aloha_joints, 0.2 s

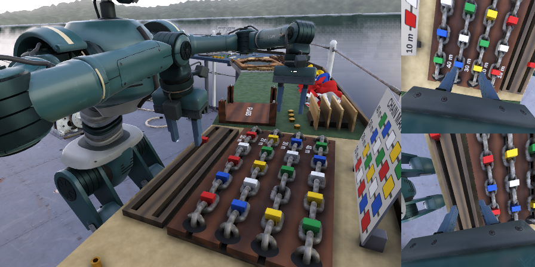R joints 93 49 -83 134 -81 84 -5, 309 -114 135, -1 20 -98, 100 1 -1, 50. L joints 90 43 -82 91 -82 89 -41, 502 173 136, 0 -20 -98, -100 1 0, 50. Torso joints 377. Base. Camera 584 -607 399, -39 82 -41, 91 42 -3
[1.569, 0.748, -1.426, 1.596, -1.434, 1.558, -0.721, 0.45, 1.625, 0.861, -1.449, 2.340, -1.406, 1.462, -0.088, 0.45, 0.377, 0.000, 0.000, 0.000]

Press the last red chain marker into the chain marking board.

[1.562, 0.877, -1.418, 1.735, -1.415, 1.562, -0.709, 0.45, 1.640, 0.676, -1.462, 2.325, -1.435, 1.438, 0.084, 0.45, 0.377, 0.000, 0.000, 0.000]
